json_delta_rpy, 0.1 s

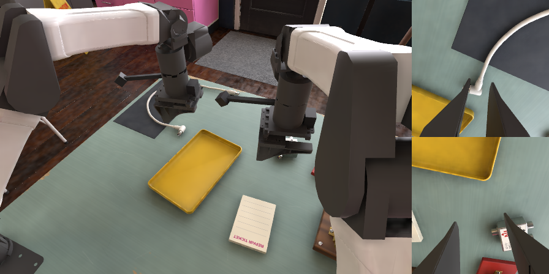R 460 -106 51, 2 -3 -100, 98 18 1, 60. L 481 147 48, 1 -4 -100, 99 12 1, 26. Camera 72 -154 485, 62 29 -73, 39 -92 -4

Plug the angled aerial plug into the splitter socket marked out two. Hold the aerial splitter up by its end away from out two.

{"right": {"position": {"x": 11.5, "y": -1.5, "z": -0.1}, "rotation": {"roll": 0.0, "pitch": 0.0, "yaw": 0.3}}}
